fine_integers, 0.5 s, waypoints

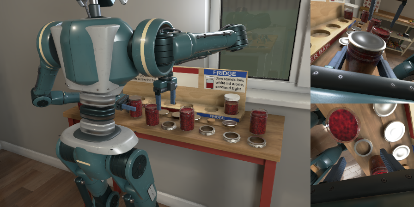R 307 -113 111, 0 1 -100, 96 -27 -1, 84. L 347 74 62, 11 -98 -18, -99 -11 -1, 67. Base. Camera -656 -590 531, 82 45 -36, 47 -88 -5
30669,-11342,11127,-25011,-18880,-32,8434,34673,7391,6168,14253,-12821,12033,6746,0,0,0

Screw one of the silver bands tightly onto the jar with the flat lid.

30343,-12685,4361,-24984,-19031,51,8434,34652,7420,6250,14230,-12807,12044,5741,1,2,0
